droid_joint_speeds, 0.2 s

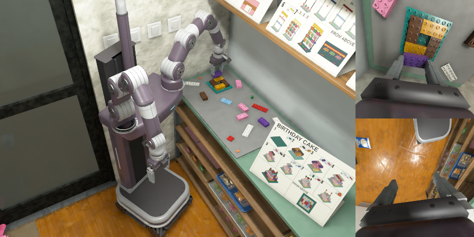R joints 14 12 26 124 0 18 -14, 326 -253 965, 0 0 -100, 0 100 0, 94. L joints 88 41 20 87 -1 30 74, 78 624 905, -1 2 -100, -33 -94 -2, 56. Torso joints 755. Base. Camera 977 -924 2231, -44 56 -70, 79 61 -2

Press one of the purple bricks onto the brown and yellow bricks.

[-0.01, 0.00, 0.00, 0.00, -0.01, 0.00, 0.01, 0.00, -0.07, -0.28, 0.18, 0.39, 0.02, -0.28, -0.25, 0.51, 0.000, 0.000, 0.000, 0.00]
